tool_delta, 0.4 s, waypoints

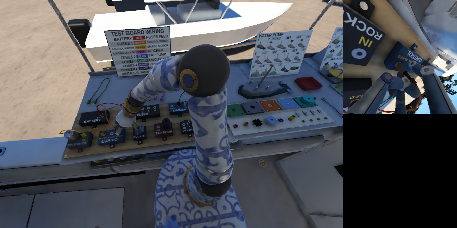R -265 584 308, -52 84 -15, -81 -54 -23, 22, tips 0 28 101, 12 6 144, -11 9 144. Base. Head -8 55. Camera 649, 0 82 58, 100 0 0

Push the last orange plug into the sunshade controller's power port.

R499494510501500500485t500500500i478495487m521492488 B500500500 E500499
